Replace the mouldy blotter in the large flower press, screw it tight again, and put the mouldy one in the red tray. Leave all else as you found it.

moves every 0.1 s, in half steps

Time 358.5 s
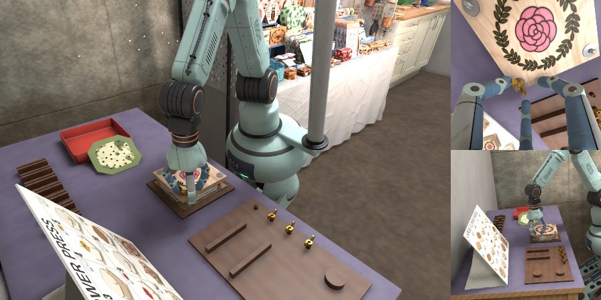C533 R478624389500600500597500476049t500466647i527516647m472516647e504507453

R501486506500458500500t500501500
R502476502t500505500i496498500m504497500
R512470498500504500500
R529472492500514500500t500505500
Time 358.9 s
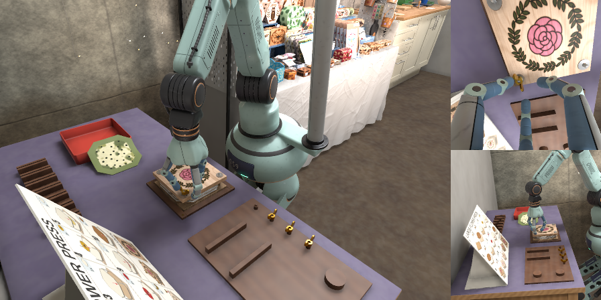C533 R480620390500600500600500493043t500469647i525514647m475514647e506506455

R558482486500528502500t500502500i497498499m504498499
R587494481500540500500t500505498i492496497m508496497
R612500475500550500500t500501500i500500499m500501500
R625500472500556498500i502501501m498501501
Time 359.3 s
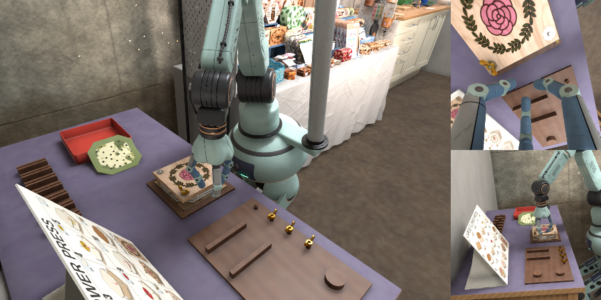C533 R497618386499600500594501466032t500474646i520512645m480511645e510504456

R629502471498558498500t500499501m496502501
R627508471498554498500i502501501
R606526474500538498500
R584538479500522498500
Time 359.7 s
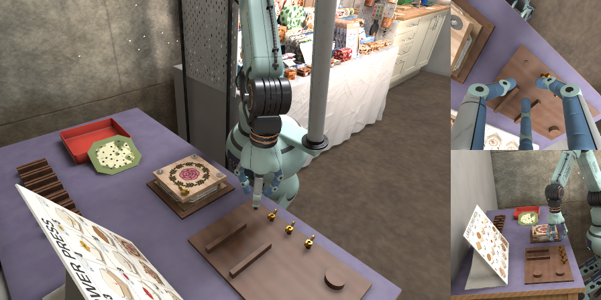C533 R523620380499600501576501434038t500473646i523513647m477513646e516506450

R554536487498510498500
R531526494
R512514500
hold
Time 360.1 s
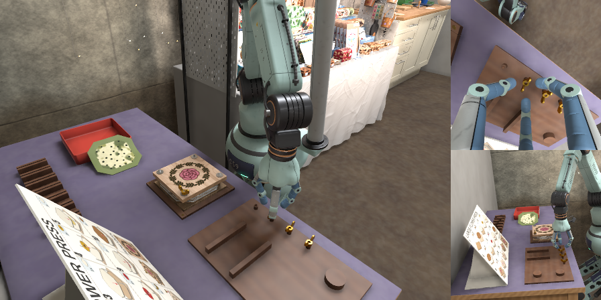C533 R531626378500600500573500431038t500473646i524514647m476514646e518508445

hold
hold
hold
R500508498t500505500i496498500m504498500
